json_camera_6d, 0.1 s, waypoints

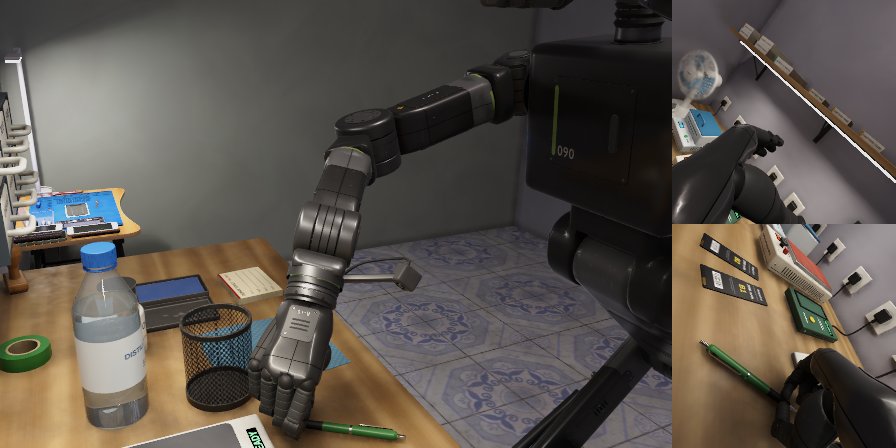R -43 227 674, -13 95 28, -22 25 -94, 0, tips 17 35 106, 19 54 108, 6 43 68, -10 40 61, -21 39 55. L 89 -219 498, -99 15 5, 1 -23 97, 96, tips 15 12 123, 21 -106 124, 4 -106 125, -13 -107 122, -28 -104 102. Camera 433, 1 -94 -33
{"right": {"position": [-0.043, 0.227, 0.674], "rotation": [0.968, 0.181, -0.175, -0.217, 0.253, -0.943], "gripper": 0.000, "thumb": [0.017, 0.035, 0.106], "index": [0.019, 0.054, 0.108], "middle": [0.006, 0.043, 0.068], "ring": [-0.010, 0.040, 0.061], "little": [-0.021, 0.039, 0.055]}, "left": {"position": [0.089, -0.219, 0.498], "rotation": [-0.157, -0.960, -0.230, 0.011, -0.235, 0.972], "gripper": 0.096, "thumb": [0.015, 0.012, 0.123], "index": [0.021, -0.106, 0.124], "middle": [0.004, -0.106, 0.125], "ring": [-0.013, -0.107, 0.122], "little": [-0.028, -0.104, 0.102]}}

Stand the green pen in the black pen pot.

{"right": {"position": [-0.043, 0.227, 0.674], "rotation": [0.965, 0.186, -0.186, -0.230, 0.249, -0.941], "gripper": 0.000, "thumb": [0.018, 0.042, 0.104], "index": [0.020, 0.048, 0.104], "middle": [0.006, 0.043, 0.064], "ring": [-0.010, 0.041, 0.057], "little": [-0.021, 0.040, 0.052]}, "left": {"position": [0.089, -0.219, 0.499], "rotation": [-0.157, -0.961, -0.230, 0.010, -0.234, 0.972], "gripper": 0.096, "thumb": [0.015, 0.012, 0.123], "index": [0.021, -0.106, 0.124], "middle": [0.004, -0.106, 0.125], "ring": [-0.013, -0.107, 0.122], "little": [-0.028, -0.104, 0.102]}}
